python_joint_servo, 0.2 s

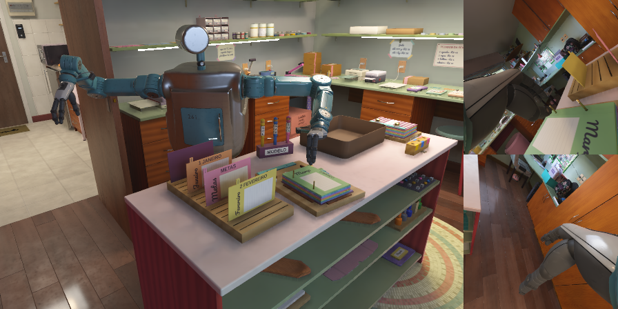R joints -37 83 79 114 87 -84 16, 432 -477 1049, 0 0 -100, 100 0 0, 96, tips 15 -12 123, 21 106 124, 4 106 125. L joints 105 109 -111 115 20 0 61, 491 481 929, 60 -9 -79, -78 12 -61, 19, tips 15 -30 124, 21 -64 125, 4 -63 125. Torso joints 215. Base. Camera 1562 395 1385, -91 -17 -38, -17 99 -3
right.servo_j([-0.638, 1.446, 1.386, 1.981, 1.518, -1.474, 0.287])
right.gripper.move(0.096)
right.move_thumb(0.015, -0.012, 0.123)
right.move_index(0.021, 0.106, 0.124)
right.move_middle(0.004, 0.106, 0.125)
left.servo_j([1.835, 1.895, -1.929, 2.013, 0.345, 0.006, 1.072])
left.gripper.move(0.019)
left.move_thumb(0.015, -0.030, 0.124)
left.move_index(0.021, -0.064, 0.125)
left.move_middle(0.004, -0.063, 0.125)
torso.move(0.215)
base.move(0.000, 0.000, 0.000)

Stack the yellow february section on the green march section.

left.servo_j([2.044, 1.824, -2.050, 2.110, 0.323, -0.354, 1.146])
left.gripper.move(0.018)
left.move_middle(0.005, -0.063, 0.125)
